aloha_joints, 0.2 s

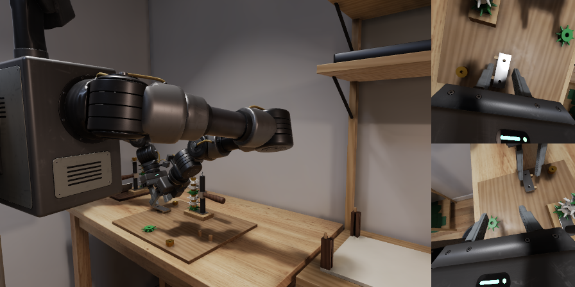R joints 82 28 -104 117 -31 -17 -95, 449 16 115, 12 69 -71, 98 -17 0, 67. L joints 90 25 -116 83 -45 19 -127, 565 129 58, -8 -42 -90, -98 17 0, 41. Torso joints 804. Base. Camera -258 -667 418, 84 53 -11, 53 -84 -2
[1.575, 0.444, -2.019, 1.457, -0.784, 0.337, -2.223, 0.37, 1.424, 0.488, -1.814, 2.048, -0.536, -0.289, -1.651, 0.61, 0.804, 0.000, 0.000, 0.000]

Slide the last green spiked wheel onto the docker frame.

[1.579, 0.444, -2.017, 1.459, -0.787, 0.338, -2.220, 0.37, 1.330, 0.460, -1.859, 2.081, -0.473, -0.409, -1.708, 0.61, 0.802, 0.000, 0.000, 0.000]
